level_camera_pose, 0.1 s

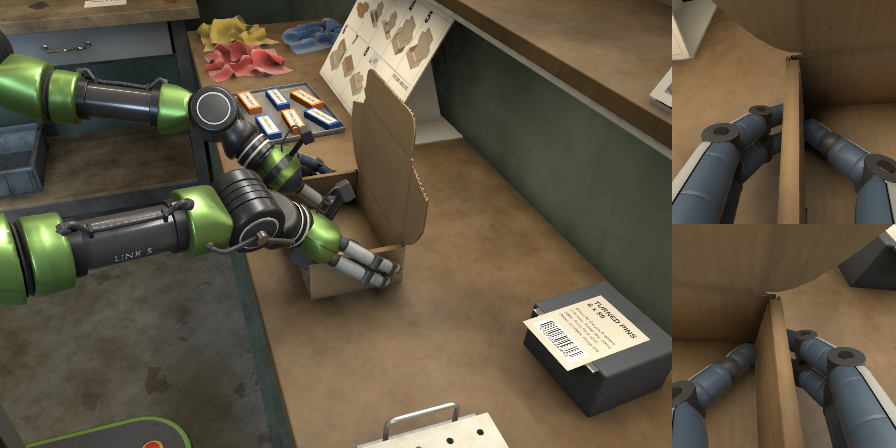R 68 521 586, 84 54 -4, 19 -37 -91, 11, tips 0 -31 145, 12 0 146, -12 -4 145. L -5 525 807, 74 57 35, 26 24 -94, 4, tips 0 22 144, 12 -1 147, -12 3 144. Base. Camera 554, 0 60 80, 100 0 0
R517630396584554496519463409011t500500500i500500500m500500500 L499631452574557535526524406004t500500500i500500500m500500500 B500500500

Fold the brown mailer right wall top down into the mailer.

R517631396584555494518462409000t500502499i500495498m500498499 L499631452574557535526524406000t500483494i500518491m500511494
